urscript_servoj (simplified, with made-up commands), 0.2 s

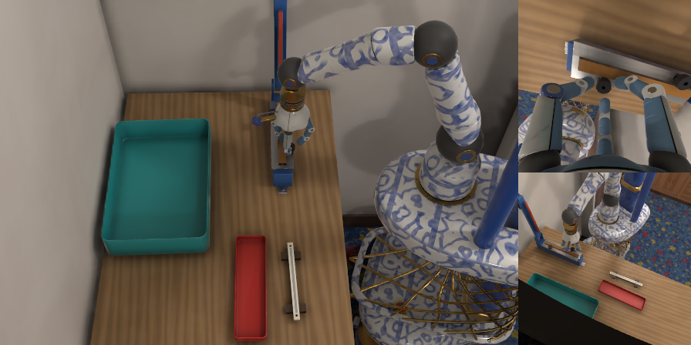R joints -27 15 -19 109 6 56 88, 465 72 96, 0 1 -100, 10 -99 -1, 35, tips 0 -26 146, 22 13 147, -22 13 147. Torso joints 399. Camera 159 1132 1448, 21 -56 -80, -94 -33 -2
servoj([-0.4642, 0.2693, -0.3389, 1.9004, 0.1124, 0.9840, 1.5421])
rq_move(192)
set_thumb([0.000, -0.026, 0.146])
set_index([0.022, 0.013, 0.147])
set_middle([-0.022, 0.013, 0.147])
set_torso([0.399])

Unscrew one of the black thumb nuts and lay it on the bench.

servoj([-0.4591, 0.2745, -0.3392, 1.9186, 0.1154, 0.9600, 1.5321])
set_thumb([0.000, -0.026, 0.147])
set_index([0.022, 0.013, 0.146])
set_middle([-0.022, 0.013, 0.146])
